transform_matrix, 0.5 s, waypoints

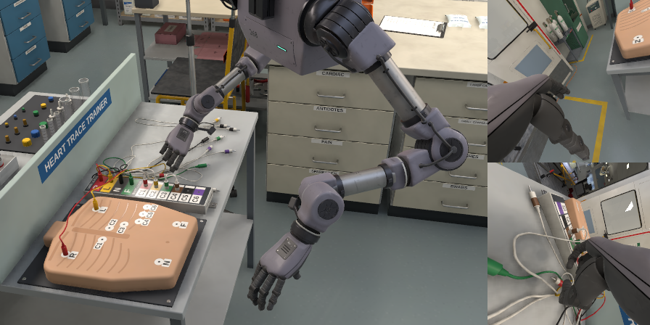R 252 -302 40, 52 -22 -83, 55 82 12, 11, tips 16 28 109, 22 64 109, 5 44 75, -11 40 66, -27 37 60. L 329 383 140, 0 0 -100, -100 0 0, 96, tips 15 12 123, 26 -105 124, 5 -106 125, -16 -106 122, -40 -102 103. Base. Camera 852 1061 1044, -45 -69 -56, -83 55 -1
right matrix: -0.653 0.554 0.516 0.252 0.521 0.823 -0.224 -0.302 -0.549 0.123 -0.826 0.040; gripper: 0.011; thumb: 0.016 0.028 0.109; index: 0.022 0.064 0.109; middle: 0.005 0.044 0.075; ring: -0.011 0.040 0.066; little: -0.027 0.037 0.060
left matrix: 0.000 -1.000 0.000 0.329 -1.000 0.000 0.000 0.383 0.000 0.000 -1.000 0.140; gripper: 0.096; thumb: 0.015 0.012 0.123; index: 0.026 -0.105 0.124; middle: 0.005 -0.106 0.125; ring: -0.016 -0.106 0.122; little: -0.040 -0.102 0.103
base: 0.000 0.000 0.000

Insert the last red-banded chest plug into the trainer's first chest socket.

right matrix: -0.671 0.523 0.525 0.274 0.497 0.843 -0.204 -0.311 -0.550 0.124 -0.826 0.005; thumb: 0.015 0.029 0.109; index: 0.023 0.064 0.110; middle: 0.005 0.043 0.075; ring: -0.012 0.040 0.066; little: -0.027 0.037 0.059
